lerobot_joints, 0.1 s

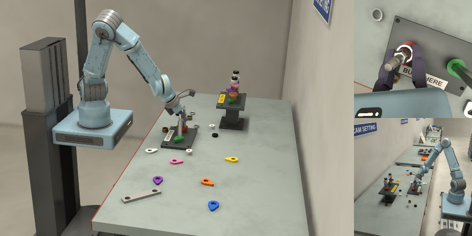R joints 59 34 53 135 40 -4 94, 494 -49 85, 50 28 -82, 50 -87 1, 25. Torso joints 511. Base. Camera 790 -1773 783, -17 91 -37, 98 20 2
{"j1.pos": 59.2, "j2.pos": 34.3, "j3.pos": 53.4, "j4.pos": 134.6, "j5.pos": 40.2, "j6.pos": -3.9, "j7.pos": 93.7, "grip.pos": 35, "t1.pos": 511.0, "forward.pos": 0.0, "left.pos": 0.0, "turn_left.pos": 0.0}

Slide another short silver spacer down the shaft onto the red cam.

{"j1.pos": 59.0, "j2.pos": 38.8, "j3.pos": 53.7, "j4.pos": 135.3, "j5.pos": 40.2, "j6.pos": -9.0, "j7.pos": 94.1, "grip.pos": 22, "t1.pos": 511.1, "forward.pos": 0.0, "left.pos": 0.0, "turn_left.pos": 0.0}
